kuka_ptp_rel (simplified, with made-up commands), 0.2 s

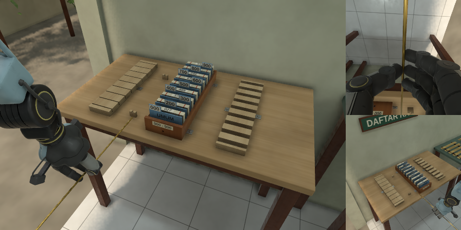R joints 15 25 12 138 -34 3 -69, 552 -24 75, 25 3 -97, -13 99 0, 0, tips 0 -13 175, 30 8 177, 0 11 177, -30 8 177. Torso joints 497. Base. Camera 331 -456 613, 65 41 -64, 52 -85 -2

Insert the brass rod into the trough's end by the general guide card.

PTP_REL {A1 7.14, A2 0.69, A3 2.16, A4 -0.29, A5 5.03, A6 0.13, A7 -9.88}
GRIP(0.0)
